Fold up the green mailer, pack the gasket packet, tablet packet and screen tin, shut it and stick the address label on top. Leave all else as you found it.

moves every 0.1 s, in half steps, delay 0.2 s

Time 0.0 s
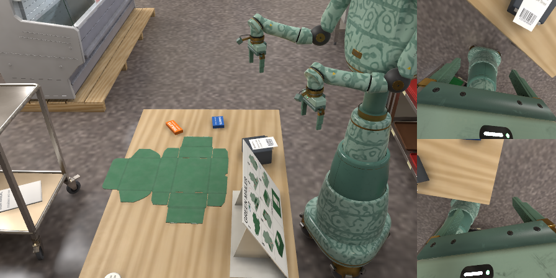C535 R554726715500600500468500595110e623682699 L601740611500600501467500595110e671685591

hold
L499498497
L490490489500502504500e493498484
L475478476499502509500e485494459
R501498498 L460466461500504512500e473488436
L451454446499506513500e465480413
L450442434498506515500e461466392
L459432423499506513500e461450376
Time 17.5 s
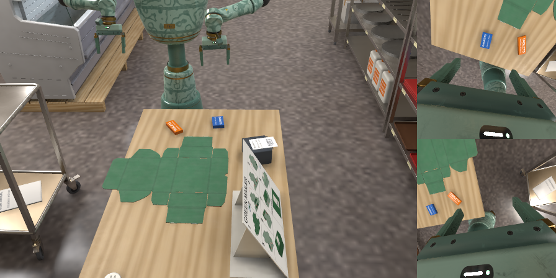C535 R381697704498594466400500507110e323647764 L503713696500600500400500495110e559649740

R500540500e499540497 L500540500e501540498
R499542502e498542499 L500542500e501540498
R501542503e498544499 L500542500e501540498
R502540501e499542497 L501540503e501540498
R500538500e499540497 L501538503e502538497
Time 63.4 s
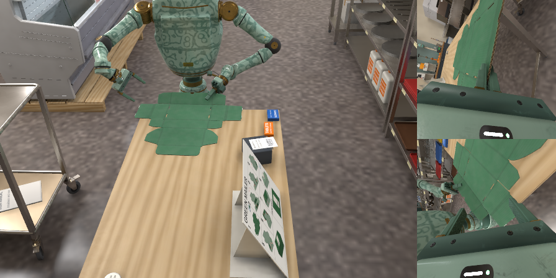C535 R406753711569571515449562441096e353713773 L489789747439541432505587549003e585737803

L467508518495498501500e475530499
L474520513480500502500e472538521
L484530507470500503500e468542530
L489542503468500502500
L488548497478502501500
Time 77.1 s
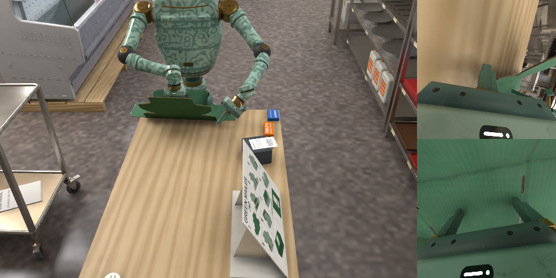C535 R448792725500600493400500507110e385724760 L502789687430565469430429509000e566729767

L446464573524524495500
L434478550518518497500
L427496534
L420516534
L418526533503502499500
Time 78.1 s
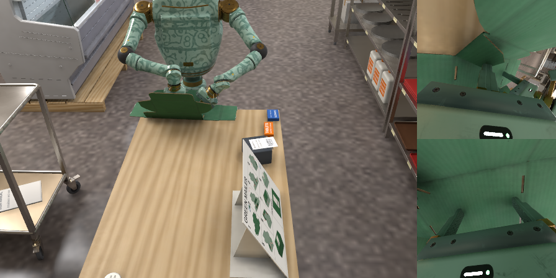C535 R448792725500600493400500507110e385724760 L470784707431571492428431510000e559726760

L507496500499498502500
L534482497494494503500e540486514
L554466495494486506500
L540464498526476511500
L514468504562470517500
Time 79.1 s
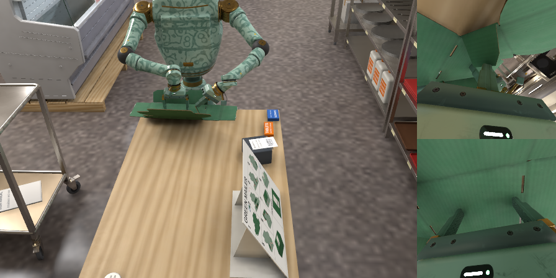C535 R448792725500600493400500507110e385724760 L477773707422562506442432455000e563721760

L504470514578470520540e491546520
L505472515578470520540e496550527
L508472514579470519540e500550535
L510472515579470519535e504550541
L508476514571472518500e506548545
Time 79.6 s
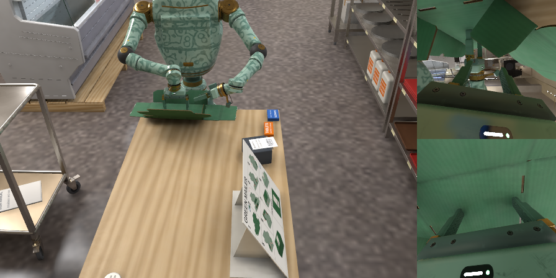C535 R448792725500600493400500507110e385724760 L478764710409536518473479406075e561729763

L505486507541484510500e503530530
L501496503514494504500e501510510
hold
hold
hold
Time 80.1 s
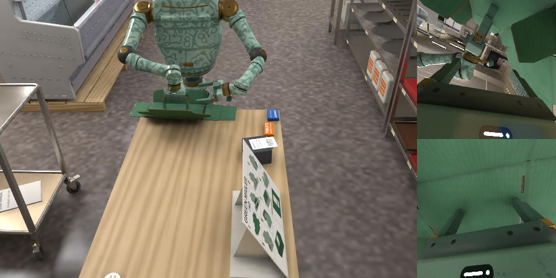C535 R448792725500600493400500507110e385724760 L479759713402517513492525403110e562738771

hold
L498500499
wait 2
L499504497
L497522485e472514493
L496540472e447524488
L493548468e436522483
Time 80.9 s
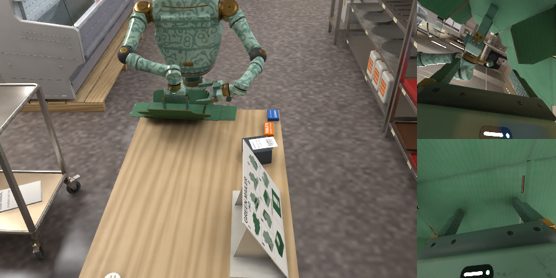C535 R448792725500600493400500507110e385724760 L479760712402517513492524403110e561738771

L495544474498500499500e440514484
L499526502493502500500e478516506
L504506533490502501500e520522533
L508496546493500500500
L507496548
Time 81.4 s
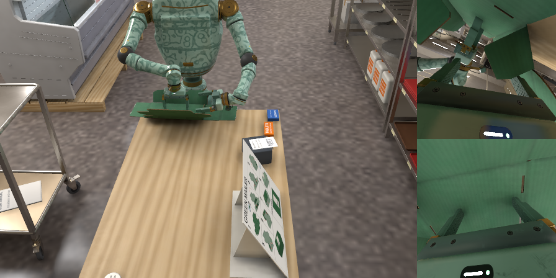C535 R448792725500600493400500507110e385724760 L478770709402517513490521403110e549743769

L506502550
L507508548498502499500
L505516535490504501500
L502520520482504503500
L500520507483504502500
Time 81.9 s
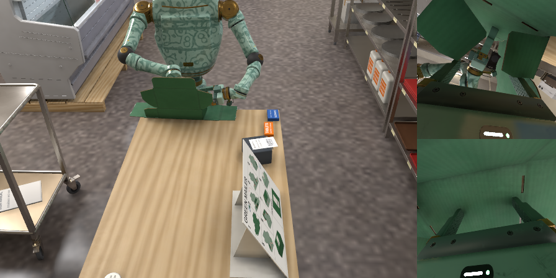C535 R448792725500600493400500507110e385724760 L480769721402517513490516402110e558748781

L497520501490504501488
L498522499493504500500
L498522499491502499483
L500524500492502498500
L497522501494502499484
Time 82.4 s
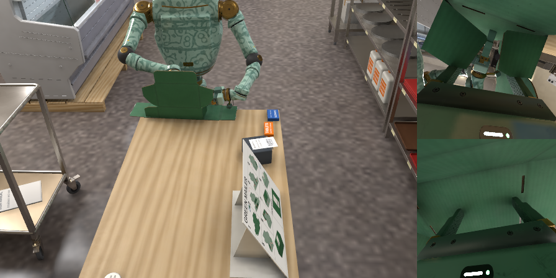C535 R448792725500600493400500507110e385724760 L480772722402516513487503401083e557750782

L498522503
L498520503497500498485
L500520504497500498500
R493506500498502496460
R477480496487506479460
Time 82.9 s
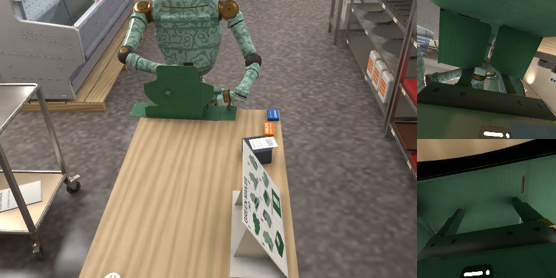C535 R448792725500600493400500507110e385724760 L480773721402517513487501401047e556750782

R457454491476512458460
R422454487471514451460
R399470487469514450460
R388480486468514451460
R385480486470514452500
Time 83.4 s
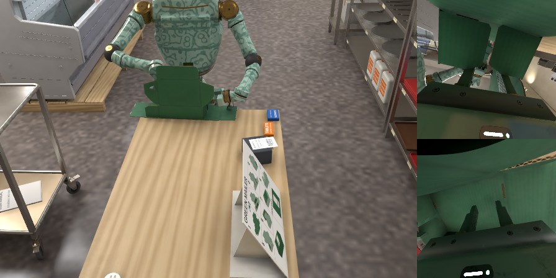C535 R436785723526593475405530513029e364725771 L480773721402517513487500401047e556750782

R384480485470512452500
R389478484471512455500
R426484487479510472500
R469492494
hold
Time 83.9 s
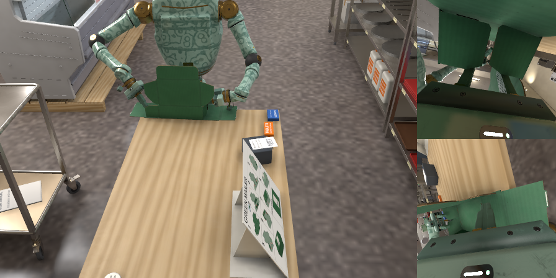C535 R407780720555567449427568511000e337720801 L480773721402517513487500401047e556750782

hold
hold
hold
R498500499
R497500498
hold
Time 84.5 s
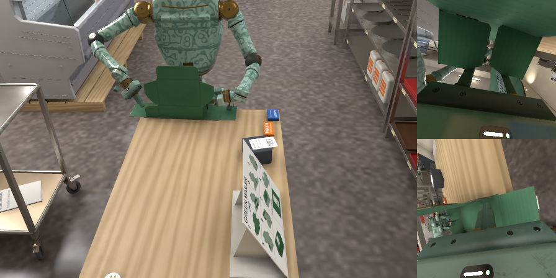C535 R405779719555564447429569510000e336719804 L480773721402517513487500401047e556750782

hold
hold
R493494452
R493490413 L500514504
R524494424498498499500
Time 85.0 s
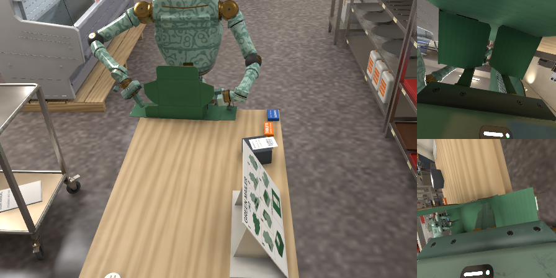C535 R405780718555565447429569510000e336719804 L480773721402517513487500401047e556750782

R550508466
R538524522
R517534566502500501500
R528526574510492503500
R555514560517486507500
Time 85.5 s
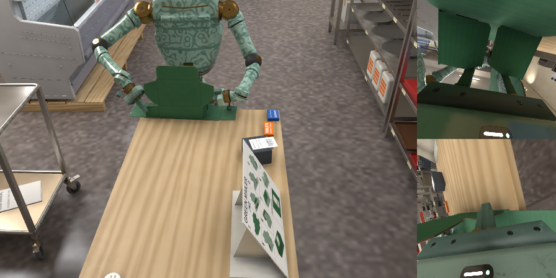C535 R411782710556564447429570509000e342724794 L480773721402517513487500401047e556750782

R573506533513488505500
R580506514
R585500505
R586498499500500500500 L500514504
R568500475497502505500
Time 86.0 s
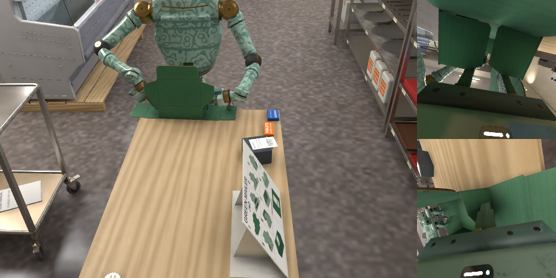C535 R427785721557570457426566510000e344727794 L480773721402517513487500401047e556750782

R543502451494506510500
R520500461
R506500485
R499500497
R496498502
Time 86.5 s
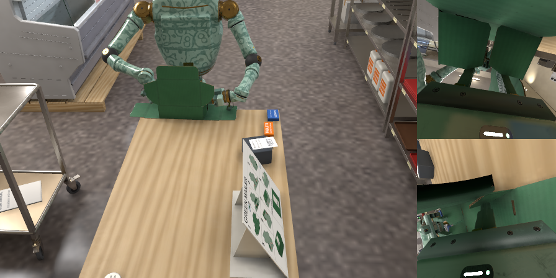C535 R440785714552572454423563510000e356735785 L480773721402517513487500401047e556750782

R486488524503498495500
R474474549506494490500e452466527
R468440562512488491500e439442525
R469414570517482491500
R464428593519480490500
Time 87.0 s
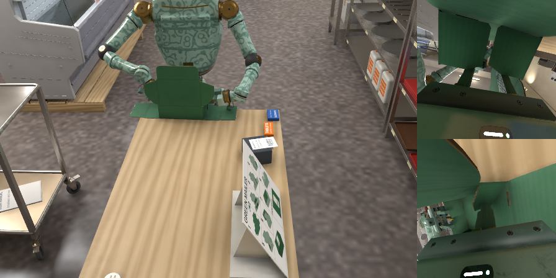C535 R436781721557570458426566510000e351731788 L480773721402517513487500401047e556750782

R456458615521480491500
R453480625521480491500
R456500620518480492500
R474550589513488494500
R486592548
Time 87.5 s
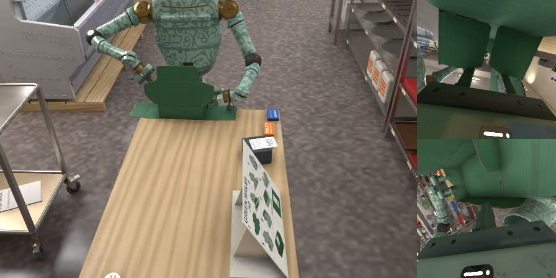C535 R424767749567571480429570509000e334714803 L480773721402517513487500401047e556750782

R473584487503498499500
R460548437
R486520418
R526508420
R556506424
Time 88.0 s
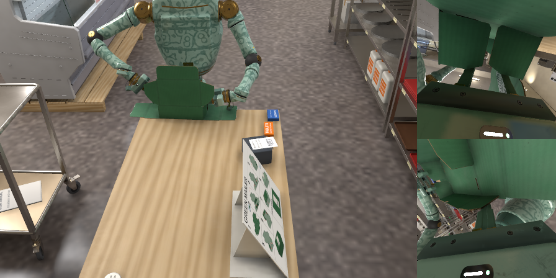C535 R417784749570570486430571509000e334717808 L480773721402517513487500401047e556750782

R573504431
R578496465e543518442
R578490501
R565492531
R551500548
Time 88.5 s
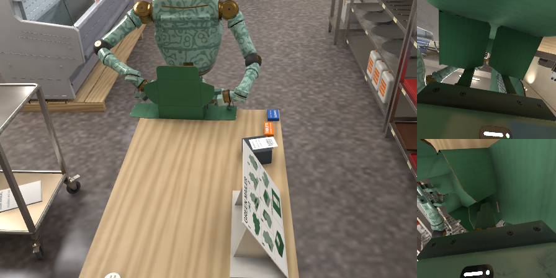C535 R434784734570571486430571509000e345725791 L480773721402517513487500401047e556750782

R528502535
hold
hold
R496500495
R478490478
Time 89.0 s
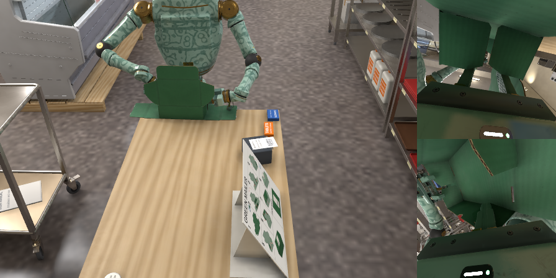C535 R443784741569570486430571509000e347727790 L480773721402517513487500401047e556750782

R458472464
R442442476494506499500
R432422497487514495500
R408452518486516492500
R384494528486514492500
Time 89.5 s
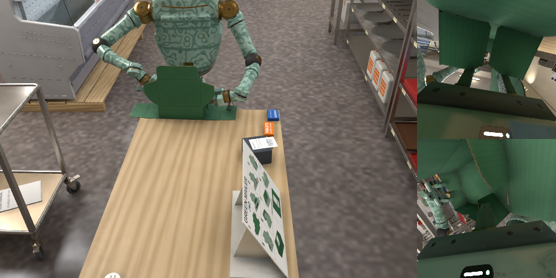C535 R433775736570569481431572509000e343722791 L480773721402517513487500401047e556750782

R373522530485514494500
R377538528485516494500
R389562519486516492500
R401586512485516494500
R413600507485516494500
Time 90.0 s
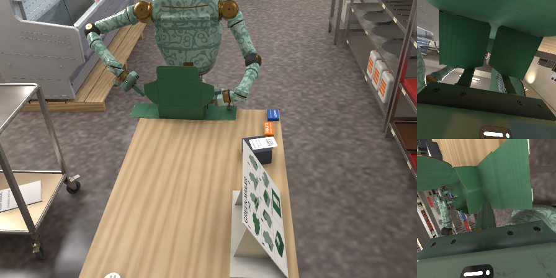C535 R402777743570561462437577509000e329710816 L480773721402517513487500401047e556750782

R427598506487514495500e523576539
R456564504492508498500e521558528
R486524501
hold
hold
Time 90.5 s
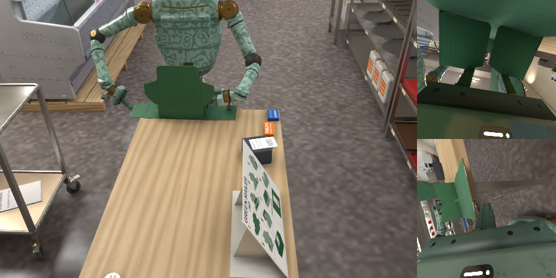C535 R383798745568553449442581507000e333722827 L480773721402517513487500401047e556751782

hold
hold
hold
R503500499
hold
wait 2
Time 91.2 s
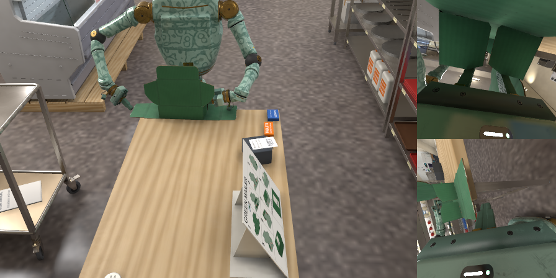C535 R383798745568553449442581508000e333722827 L480773721402517513487500401047e556750782

R537500496500498500500e507514500
R569492494e511522497
R561458494500498500500
R537422496
R537404496
R545402494
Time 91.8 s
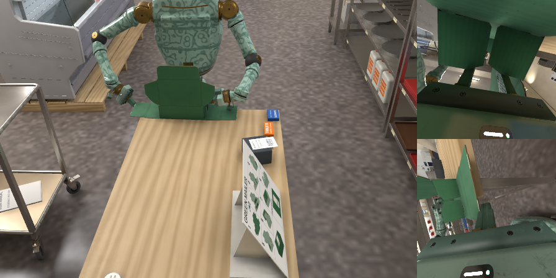C535 R393795744568553450442581507000e333723826 L480773721402517513487499401048e556750782

R552420494
R557442494
R557452494
R553460489
R542472480
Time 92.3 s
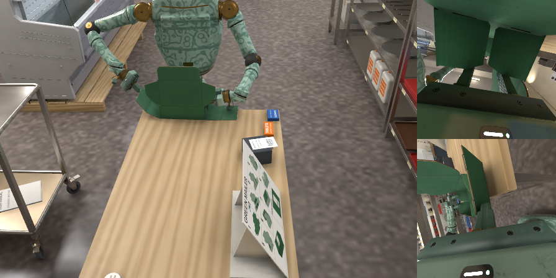C535 R404773743568554450441581507000e329708820 L480773721402517513487499401048e556750782

R513496482
R472528493
R445550503
R432568505
R427590506e513556542
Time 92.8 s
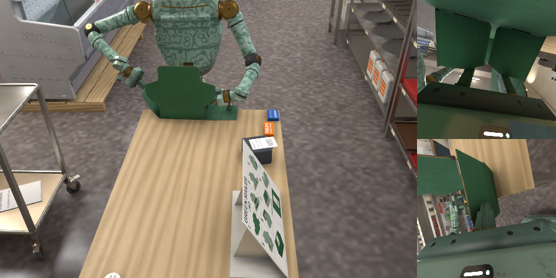C535 R410770740568553450442581507000e329709816 L480774721402517513487499401047e556750782

R438582475
R461548420
R485502403499500502520
R499464442
R515444479501502503538
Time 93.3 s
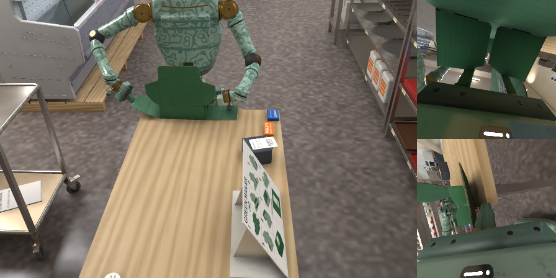C535 R394788733569553450442581506000e334723819 L480774722402517513487499401047e556750782

R530444492
R552452494500500500521
R570458495
R586468492
R597476489
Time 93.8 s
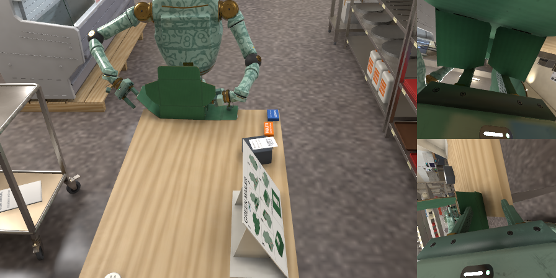C535 R400776725568554450441581507070e333718812 L480774721402517513487499401047e556750782

R598478487498502499480
R597474489496506500500
R581482492496506507514
R553508492499504518500
R538528494503502527503
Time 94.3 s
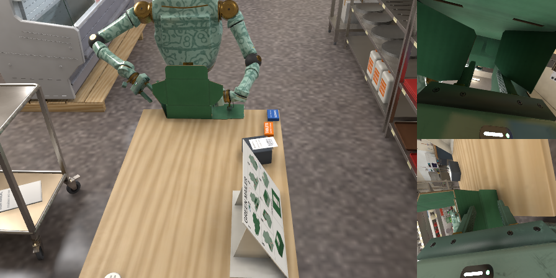C535 R423768722567552448442581506049e338721801 L480774721402517512487498401049e556750782

R525532494503500534500
R517530498504500537500
R512530500504500537500
R506526501505500540492
R502522501505500540500
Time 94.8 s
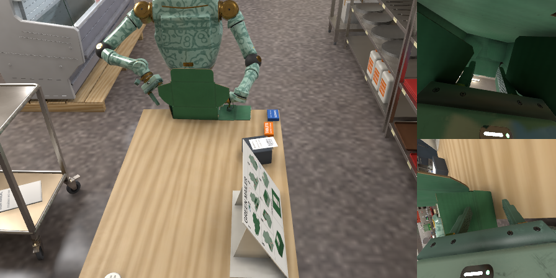C535 R433773721551568447424564508068e347731793 L480775722402518513487499401048e556751782

R499522502506500538493
R496522502506500538500
R493520500505500540490
R491518499504500541500
R492516502505500542492
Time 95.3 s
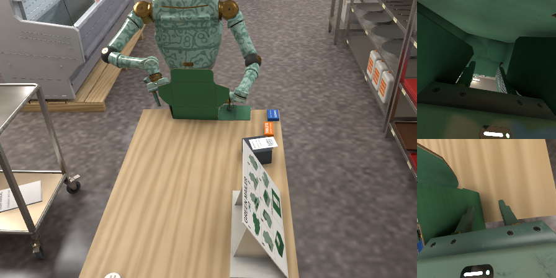C535 R434779721525583450406534510053e357733783 L480775722402518513487500401048e556751782

R489514503505502542500
R486518504504502541500
R482528503500500539500e538506478
R484526504499500530500
hold
